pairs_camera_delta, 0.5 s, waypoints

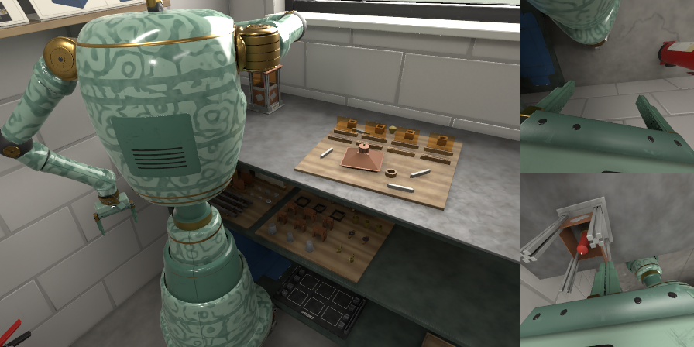R -149 -331 1376, -11 93 34, 79 29 -54, 1. L -531 196 1324, 5 84 55, -83 34 -44, 110. Base. Camera 1497, -6 -84 -54

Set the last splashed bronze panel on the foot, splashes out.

R: position x=+4 y=+58 z=+37 rotation rx=+0.2 ry=+0.0 rz=+0.0 grip=-1 | L: position x=+0 y=+0 z=+0 | base forward=+0 left=+0 turn_left=+0.0
